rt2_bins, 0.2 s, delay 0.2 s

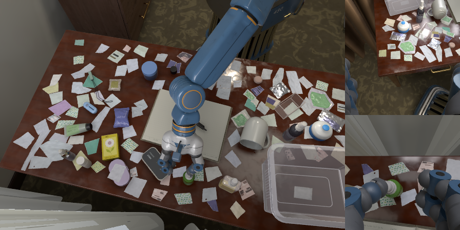R 504 -708 155, 50 -41 -77, -71 -69 -10, 34, tips 0 -29 116, 15 27 117, -15 28 117. L 427 61 319, 47 -61 -64, -80 -61 0, 115, tips 0 72 116, 15 -71 117, -15 -71 117. Camera 610 -767 825, -34 17 -92, 53 85 -4

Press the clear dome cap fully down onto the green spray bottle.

0 128 128 119 128 128 128 179 128 128 128 128 128 128 128 128 128 128 128 128 128 128 128 0 128 128 128 128 128 128 128 128 128
